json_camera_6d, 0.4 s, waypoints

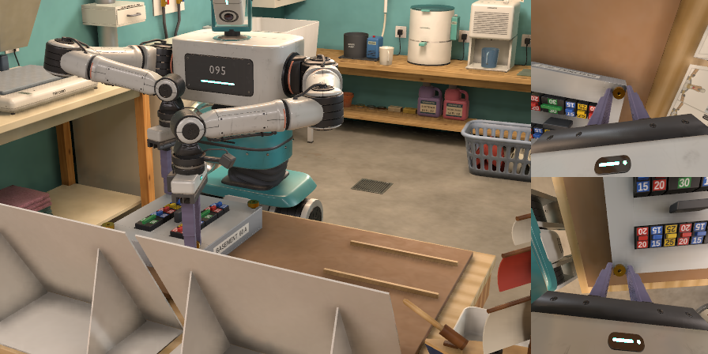R -231 25 1890, 1 94 34, -65 26 -72, 34. L -154 142 1567, 1 94 34, -13 34 -93, 35. Base. Camera 749, -1 -94 -34
{"right": {"position": [-0.231, 0.025, 1.890], "rotation": [0.763, 0.216, -0.610, -0.647, 0.262, -0.717], "gripper": 0.034}, "left": {"position": [-0.154, 0.142, 1.567], "rotation": [0.991, 0.036, -0.125, -0.130, 0.339, -0.932], "gripper": 0.035}, "base": [0.000, 0.000, 0.000]}

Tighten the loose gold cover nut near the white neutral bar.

{"right": {"position": [-0.231, 0.025, 1.890], "rotation": [0.873, 0.161, -0.461, -0.488, 0.300, -0.820], "gripper": 0.000}, "left": {"position": [-0.154, 0.142, 1.567], "rotation": [0.998, -0.030, 0.055, 0.062, 0.340, -0.938], "gripper": 0.000}, "base": [0.000, 0.000, 0.000]}
